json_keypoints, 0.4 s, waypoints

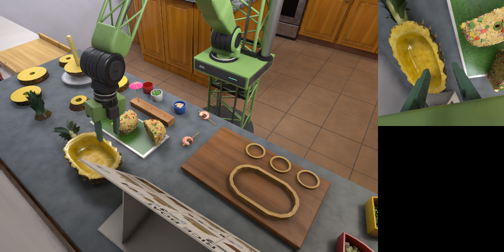R 918 88 90, 21 -1 -98, -98 7 -21, 49. Base. Camera 1175 639 650, -56 -46 -69, -63 78 -1
{"arm": {"points": [892.8, 89.8, 207.4, 951.5, 85.9, 97.2, 883.7, 90.7, 82.8]}, "base": [0.0, 0.0, 0.000]}

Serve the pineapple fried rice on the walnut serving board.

{"arm": {"points": [895.0, 89.0, 199.5, 951.4, 85.5, 88.8, 888.0, 89.8, 75.4]}}
